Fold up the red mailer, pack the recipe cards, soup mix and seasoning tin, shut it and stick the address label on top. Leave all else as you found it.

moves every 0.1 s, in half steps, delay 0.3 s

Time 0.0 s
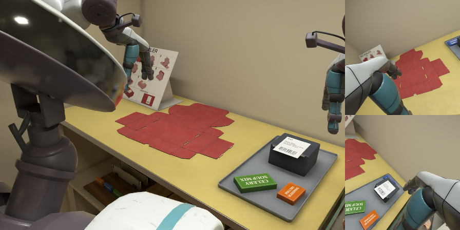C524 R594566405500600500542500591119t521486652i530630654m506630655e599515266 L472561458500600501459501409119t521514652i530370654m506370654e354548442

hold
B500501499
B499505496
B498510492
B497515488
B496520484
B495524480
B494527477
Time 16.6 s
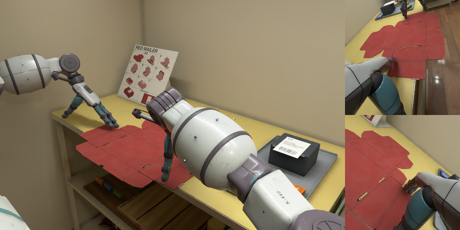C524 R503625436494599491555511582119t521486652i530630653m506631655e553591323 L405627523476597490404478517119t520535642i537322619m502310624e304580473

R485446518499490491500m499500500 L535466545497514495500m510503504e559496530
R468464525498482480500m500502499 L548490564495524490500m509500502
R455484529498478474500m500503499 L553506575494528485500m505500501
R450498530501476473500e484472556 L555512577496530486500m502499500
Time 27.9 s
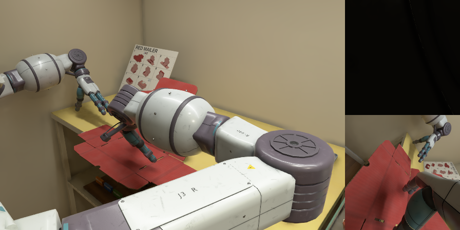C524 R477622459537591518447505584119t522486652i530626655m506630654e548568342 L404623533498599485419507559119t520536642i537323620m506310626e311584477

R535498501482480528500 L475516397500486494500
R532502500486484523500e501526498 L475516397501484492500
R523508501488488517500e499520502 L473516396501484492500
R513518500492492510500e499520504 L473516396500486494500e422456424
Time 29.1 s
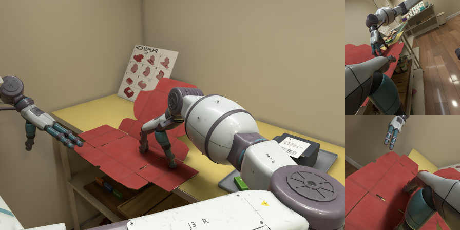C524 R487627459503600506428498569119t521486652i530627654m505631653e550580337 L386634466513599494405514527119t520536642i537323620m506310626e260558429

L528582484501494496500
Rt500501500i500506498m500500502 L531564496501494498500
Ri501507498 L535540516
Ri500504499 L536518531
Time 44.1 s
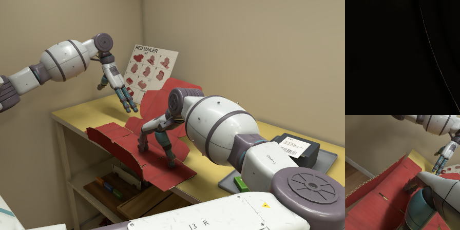C524 R487627459503600506428498569119t522490651i530630653m506630654e550580337 L435615554480592533426464557119t520536642i537323620m507308624e349585487

L489514475501496498500
L466502474499490497500
L462496475498486499500
L464490475500484500500i502500500
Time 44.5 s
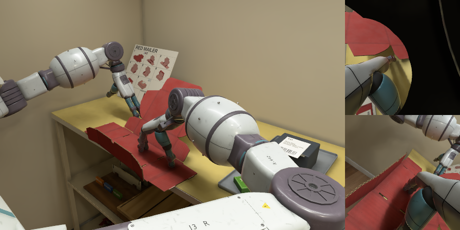C524 R487627459503600506428498569119t522490652i530630653m506630655e550580337 L440620548479592534426462555119t520536642i537323620m507308624e348588487

Rm500498501 L469488473500484500500i503499499e450488492
L470486469498484499500i504499499
L473484466497484501500
L480486464497482501500
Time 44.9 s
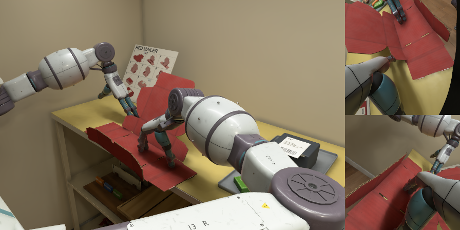C524 R487627459503600506428498569119t522490652i530630653m506630655e550580337 L432618542476591532419462546119t520536642i538323619m507308624e336587485

L487486462498482499500i500499498
L490486459498482499500i498497496
L493488458498482499500i496497495
Rm501498502 L500490456498480499500i496498497
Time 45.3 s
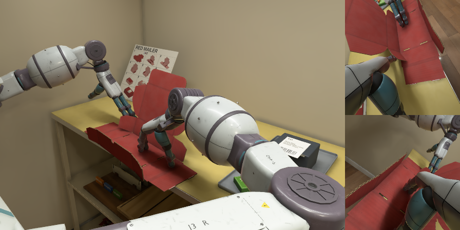C524 R487627459503600506428498569119t522490652i530630653m506630654e550580337 L427614534472591529414462536119t520536642i540322619m507308624e328586483

L504492455497480501500i498501500
L510494457497478501500i501503503
L516496457498478499500i505504505
L522498459498480499500i508505507
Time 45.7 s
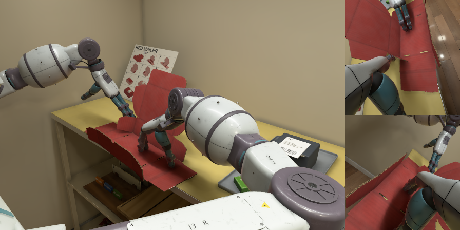C524 R487627459503600506428498569119t522490652i530630653m506630654e550580337 L426611524468592524410463522119t520536642i534321616m507308624e323585481

L525496464498484499500i510505507e511496504
L514472477i509504504m500498497e511488504
L504444489i504497496m503495493e509478505
Rm500499501 L500428494i496494493m505495493
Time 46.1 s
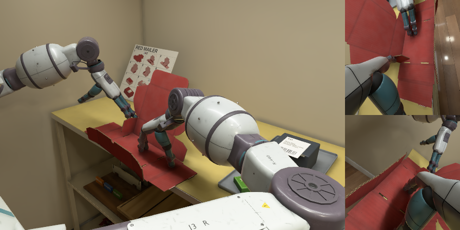C524 R487627459503600506428498569119t522490652i530630653m506630655e550580337 L429610515465592518407463507119t520536642i539327624m505309625e324585482

Rt499502500 L499432497i488492491m504495493
Rt500500501 L497462501i491494493m501495493
Rt500499500m501499500 L499492504i497498498m498495493
Rt500501500 Li502500501
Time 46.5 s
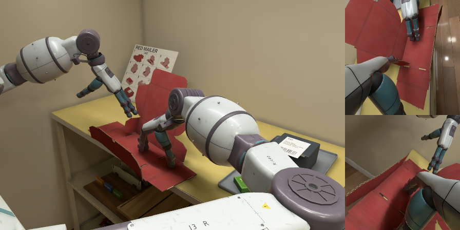C524 R487627459503600506428499569118t521491652i530630653m506630655e550580337 L429597511464592518407463506119t520536642i539324620m509311627e327580483

Rt501501500m501500501 Li502502502
Lm499497496
hold
hold
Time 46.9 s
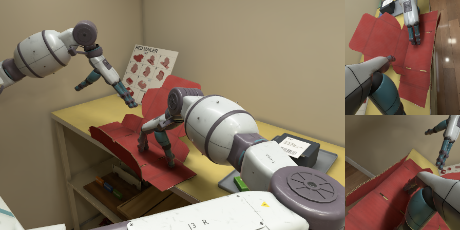C524 R487627459504600505428499569118t521491652i530630653m506630654e550580337 L429595511465592518407463506119t520536642i537321618m507309625e326580483

L501502504m500498498
hold
L501502503m500500499
Rt501501500 Lm500502503
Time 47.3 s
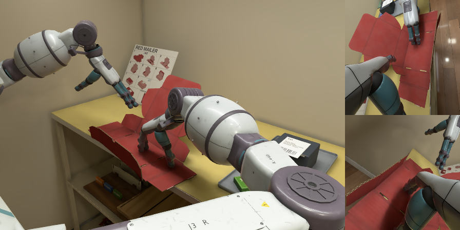C524 R487627459504600505428499569118t522491652i530630653m506630654e550580337 L429595511465592518407463506119t520536642i537323619m507307623e326580483

Rm501500502 Lm500503504
L503504503497500501500t502476511i497518518m499529524
L509506503491506501500t502473512i493561536m499567531
L520510504484514499500t501473510i493561532m499564524
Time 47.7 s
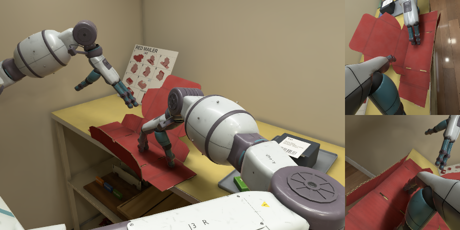C524 R487627459504600505428499569118t522491652i530630653m506630654e550580337 L429595511465592518407463506119t520536642i537323619m507308624e326580483

L528512505475518498500t500483503i496546516m500543507
L530514506473520499500t500488501i499520502
Rm500501501 L530514506473522499500t500491500i500511500m500508500
Rt502501501 L530514506471524499500i500504500m500507500
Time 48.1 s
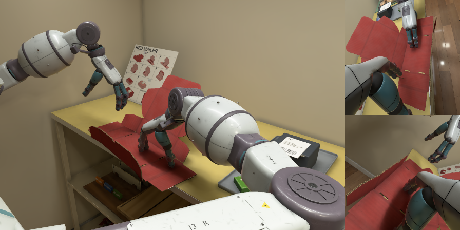C524 R487627459503600506428499569118t522491652i530630653m506630655e550580337 L433596511467594508408466521102t521505653i530387655m506379655e331581484

L530514504471522499500t500497499i500504500m500509500
L532516504473522499500t500496499i500502500m500511500
Rt502501500 L532516504472522501500t500493500m500505500e561508506
L532516504472522501500t500495500m500505500e559498505
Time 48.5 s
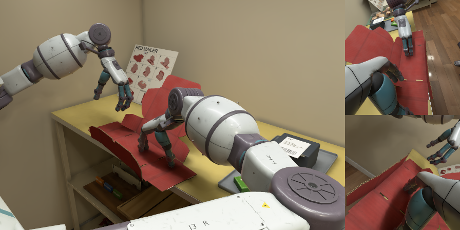C524 R487627459504600506428499569118t522492652i530630653m506630655e550580337 L438599511468595496413472540086t521497654i530394655m506387655e343584486

L532514504473522499500t500495500e557484506
Rm500501500 L532516506473522499500t501500500i500501500m500501500e559484505
L530514506473522499500t500494500i500505500m500502499e563488502
Rt502500500m501501500 L530516504473522499500t500499500i500500501m500501500e565486501
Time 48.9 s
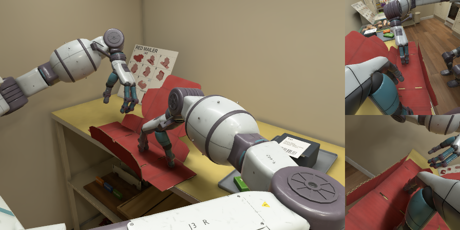C524 R487627459503600506428499569117t522492652i530630653m506630655e550580337 L446601510466592480422485561075t521490653i530396654m506395655e355584488

Rm501501501 L528514505477518501500t500497500i500501500m500502500e558478498
Rt501499499 L522512503483514501500t500501500i500497500m500499500e544470500
L512506502491508501500e522476499
Lm500499500
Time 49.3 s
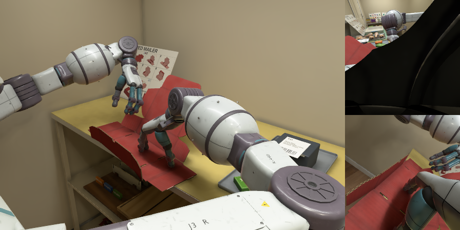C524 R487627459504600505428499569118t522492652i530630653m506630654e550580337 L451604510463588469432497573071t521488653i530397655m506396655e369581488

hold
hold
Rt502500500
hold
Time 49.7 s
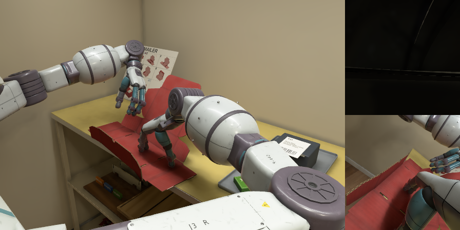C524 R487627459504600505428499569119t522491651i530630653m506630654e550580337 L452604510462586467434500575073t521488653i530396655m506395654e372578488

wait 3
Rm500501502
hold
Rt503500501
Rm500501501
hold
hold
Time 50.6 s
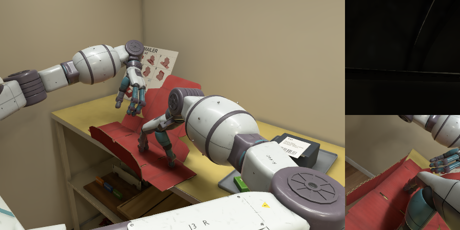C524 R487627459503600506428498569119t522491651i530630653m506630655e550580337 L452604510462586467434500575072t521488653i530396655m506395654e372578488

hold
Rm500502500
hold
hold
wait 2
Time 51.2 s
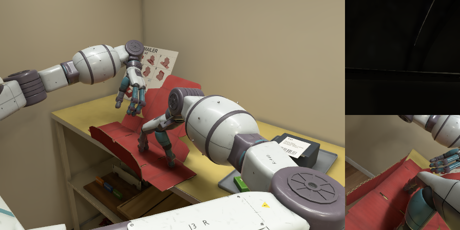C524 R487627459504600505428499569118t522491652i530630653m506630654e550580337 L452604510462586467434500575072t521488653i530396655m506395654e372578488

hold
Rt503500500
hold
hold
Rm500502501
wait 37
Rm501503501
hold
hold
L508512503506504494500t500499500m500501500
L514524503511508487500t500496500i500504500m500504500
Rm500502501 L509538503508508490500t500495500i500505500m500505500
L505550504m500505500
Rm500502501 L503556503501500498500t500496500i500505500m500505500
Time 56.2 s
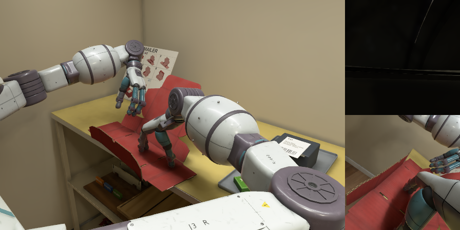C524 R487627459504600506428499569118t523491652i530630653m506630655e550580337 L453605510464589470436500577072t521488653i530396655m506396654e371578488

L501552503t500496500i500505500m500505500e488518498
Rt503500500 L502536501i500505500m500505500e492508499
L503520497t500496500i500505500m500505500
L506510496t500496500i500505500m500505500
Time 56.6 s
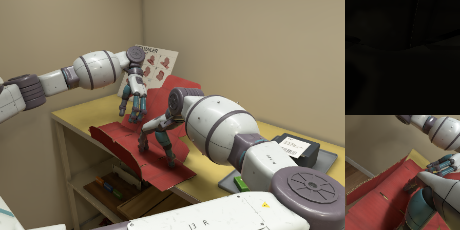C524 R487627459503600506428499569118t523491652i530630653m506630655e550580337 L454617510467590473437500578059t522482653i530403655m506403655e370583488

L506504496t500496500i500506500m500505500
L506502496t500496500i500506500m500505500
L504502495t500496500i500506500m500505500
L504502495t500496500i500506500m500505500
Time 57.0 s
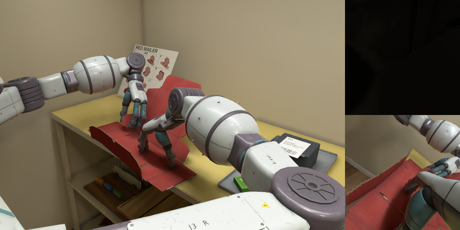C524 R487627459503600506428499569118t523491651i530630653m506630655e550580337 L455619509467590474438500578049t522478653i530408655m506409654e369584488

Rm500503500 L506502496t500495500i500506500m500505500
L505502497t500495500i500506500m500505500
Lt499495500i500506500m500505500
Lt499495500i500506500m500505500
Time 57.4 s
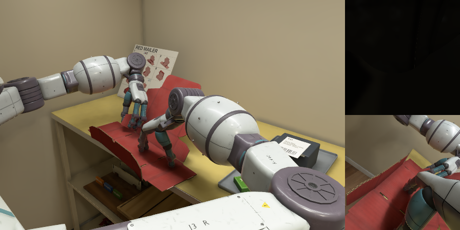C524 R487627459503600506428499569118t523491651i530630653m506630655e550580337 L455619508467591474438500578038t522474653i530416655m506415654e369584488

Lt500494500i500506500m500505500
Lt500494500i500506500m500505500
Lt500494500i500506500m500505500
Lt500494500i500506500m500505500
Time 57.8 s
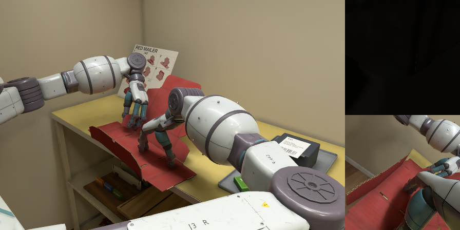C524 R487627459504600505428499569118t523491651i530630653m506631654e550580337 L456619507467591474438500578024t521468654i530424655m506422655e369584488

Lt500494500i500506500m500505500
Lt500493500i500506500m500505500
Lt500493500m500505500
Lt500493499i500503499m500505499
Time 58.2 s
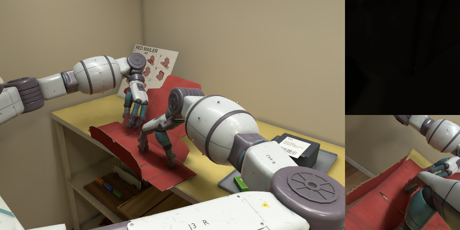C524 R487627459504600505428499569118t523491651i530630653m506631654e550580337 L456619507467591473438500578013t522462654i530431655m506427655e369584488

Rm499502500 Lt500497499i500503499m500500499
Rm499502501 Lt500494498i500505498m500501499
Lt501490496i500507497m500503498
Rm500502501 Lt501488496i500508497
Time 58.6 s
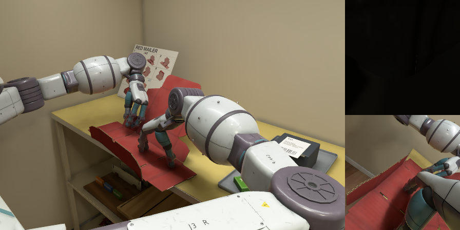C524 R487627459504600505428499569118t523491651i530630653m506631654e550580337 L456619507467591473438500578002t522455654i530436655m506432655e369584488

L500504500504500495500
L496506494511498487500m500504499
L491510489518494478500i499508497
Rm500502501 L490512486521492475500
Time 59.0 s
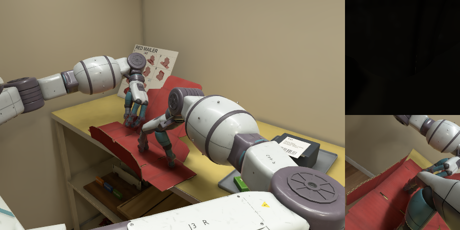C524 R487627459503600505428499569119t523491651i530630653m506630654e550580337 L456619507468591475438500578000t522454653i530437654m506432654e368584488

L492516487521488473500
L492518487521482473500e404502491
L494522487521480475500
L495528490521482475500
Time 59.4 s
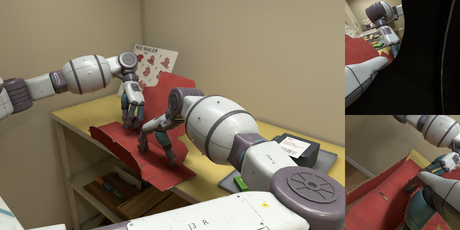C524 R487627459504600505428499569119t523491651i530630653m506630654e550580337 L455620505482597486434499575000t522455653i530437654m506433654e351586487

L497532491520482477500
L498534493519482481500
R499522502494500498500m501502501 L501526496515488486500
R500512500498500499500 L502510501509494490500
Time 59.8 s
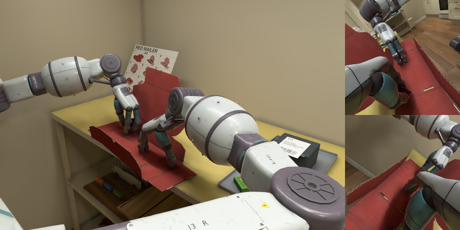C524 R487627459504600505428499569118t523491651i530630653m505630654e550580337 L454624502501600502425499566000t522455653i530437654m506434654e332586484

R500508500498498499500 L500506500504494495500
R500508500498494499500m501501500 L493506496499492497500
R496508499497492501500 L486506491498492499500
R494508498497490501500 L483506488500492500500
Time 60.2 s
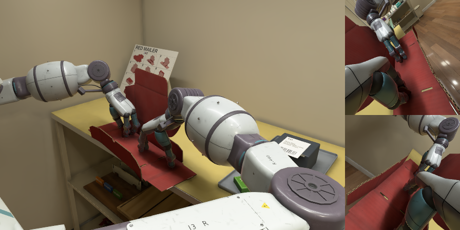C524 R487627459504600506427498569119t523491651i530630653m505632655e550580337 L454626500509599513419500559000t521455653i530437654m505433654e325586482

R494508498498490499500m501499499 L483506488500492500500
R496508499498490499500 L485506489497492501500
R496508499497490501500m500498500 L485506489497490501500
R496508499497492501500t500501500 L485506489500490500500
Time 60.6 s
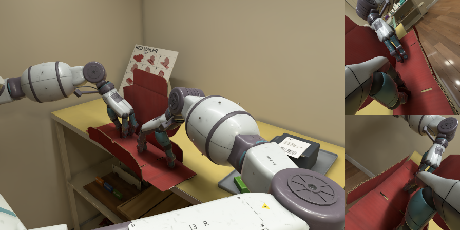C524 R486627458503600506424498565119t524490651i530630653m506632655e550581338 L451626498509599514416500554000t521455653i530437654m505433654e320586480

R498492493 L486510491500494500500
R503464486498506499500e506470489 L493518496e491494495
R506434481498514499500t498498501e509448480 L498522499
R506416477496518499500t497496501e510442476
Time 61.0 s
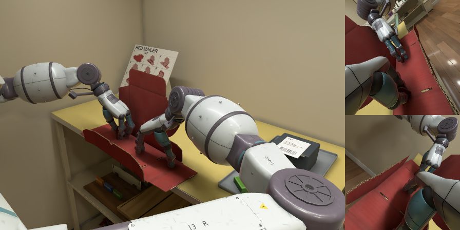C524 R485627458503600506420499560119t525490651i530630653m506631654e549582338 L448626496508599514413500549000t521455653i530437654m505433654e315585478

R508420477496518499500e507448479 L497522501
R506432483496514499500e503454484
R504456489498508499500
R501482496498504499500
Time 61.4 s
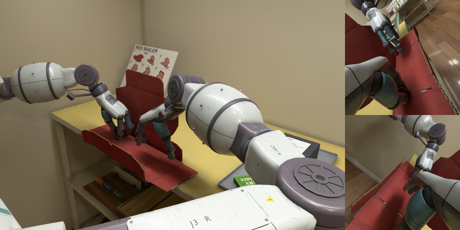C524 R486612453504600504427500568119t523487652i530630653m506630655e551571333 L448626495509599514413501548000t520455653i529438654m505433654e315584478

hold
hold
hold
hold
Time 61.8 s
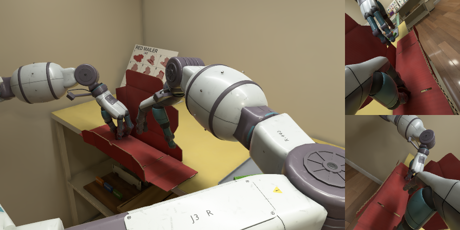C524 R487604450505600503431502572119t522486652i530630653m506630655e551567332 L448626495509599514413501548000t520455653i529438654m505433654e315584478

hold
R503504503
hold
hold
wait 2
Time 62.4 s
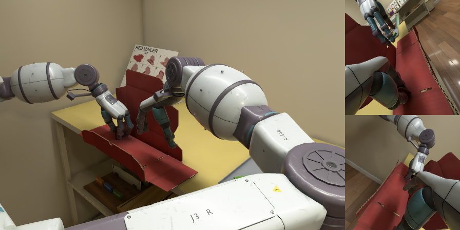C524 R487605451505600502431502572119t522486652i530630653m506630655e551567332 L448626495509599514413501548000t520455653i529438654m505433654e315584478

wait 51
Rt499494498i501514494m500515497
Rt498483493i503513495m500517496
Rt498480491i504510496m500517495
Rt498484492i503507496m500517493
Rt499490494i502507496m500517492
Rt499494496i501507496m500516492
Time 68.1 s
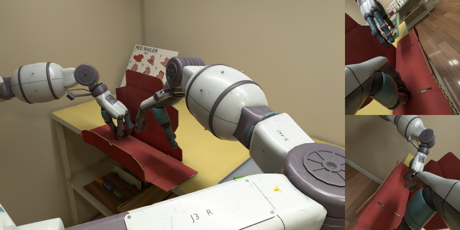C524 R487605451505600502431502572119t520473647i533643648m506646651e551567332 L448626495509599514413501548000t520455653i529438654m505433654e315584478

Rm500515491
Ri501507496m501512493
Ri501507496m501509495
Ri500506496m500506497
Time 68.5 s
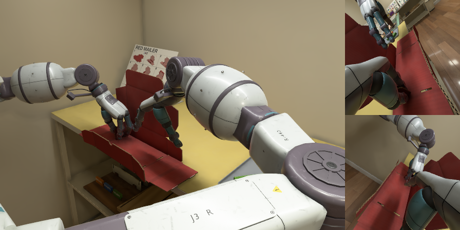C524 R487605451505600502431502572119t519463641i535648645m506667641e551567332 L448626495509599514413501548000t520455653i529438654m505433654e315584478

Ri500506495m500506496
Ri500506495m500506496
R504502499i501506495m500505496
R525498483497502497500i501506495m500505497
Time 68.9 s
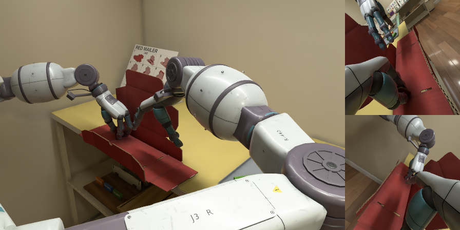C524 R487605451505600502431502572119t519463640i535654641m506678635e551567332 L448626495509599514413501548000t520455653i529438654m505433654e315584478

R550494464494504494500i501506495m500504497
R568490449491504489500i501506495m500504497e513478447
R576490443490504486500i500506495m500505496e512474445
R578488442490506486500i500506495m500504496e511476442
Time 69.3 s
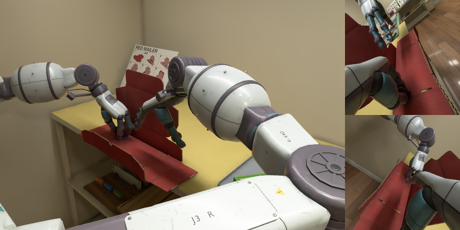C524 R493604446508600500432505573119t519463640i535656640m506685630e553566328 L448626495509599514413501548000t520455653i529438654m505433654e315584478

R581490440489506488500i500506495e509478442
R581488440487506487500i501506495e507478441
R580490442488504485500i501506495e504482449 Le500502500
R581498453489506484500i501506495e503484459
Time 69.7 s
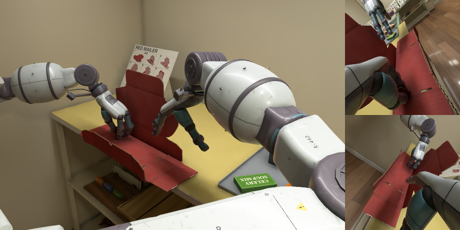C524 R510601433517598493436516575119t519463640i535658638m506689626e555561315 L448626495509599514413501548000t520455653i529438654m505433654e315584478

R579512471486506485500i501506495
R568522510488506485500i501506495
R553542543490504486500i500506495
R537550561489504488500i500506495
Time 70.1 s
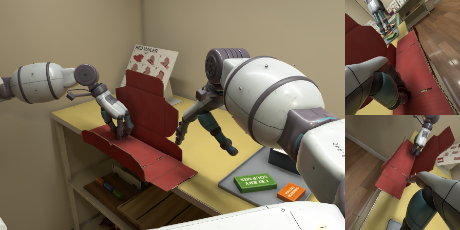C524 R528600422527595485441529576119t519463640i536662635m506690625e556559306 L448626495509599514413501548000t520455653i529438654m505433654e315584478

R522550562491504489500i500505494e489498566
R492544554i501505494
R468536544499500496500i501506493
R456534530i501507492
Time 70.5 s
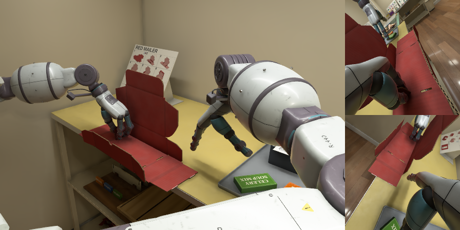C524 R537610431534591476446539575119t519463640i536669629m506690625e555560317 L448626495509599514413501548000t520455653i529438654m505433654e315583478

R457524515
R462516494500506500500
R466508476500510500500
R468504470499512502500e505494478
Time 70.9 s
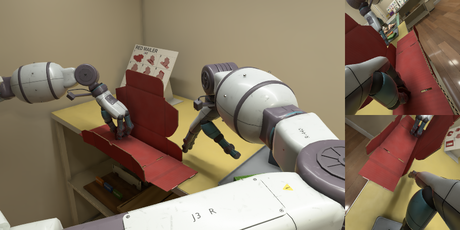C524 R529616437535590476447541575119t519463640i537676620m506690625e553561325 L448626495509599514413501548000t520455653i529438654m505433654e315583478

R467502472499514502500i501500500e504492480
R462502475499516502500e503494486
R461502479499516502500i502500501e501494490
R459502482499514504500i503499501e499490496
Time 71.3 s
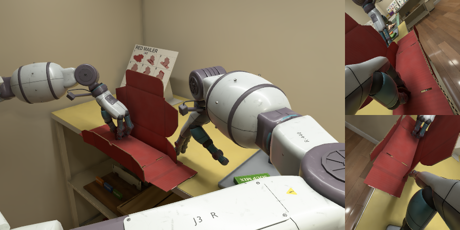C524 R522617431533590473455540580119t519463640i537677619m506690625e554561321 L448626495509599514413501548000t520455653i529438654m505433654e315584478

R456504486499514504500
R453502495499512502500i503499501
R453502501497508501500i502501499
R454502506497504503500i501502497
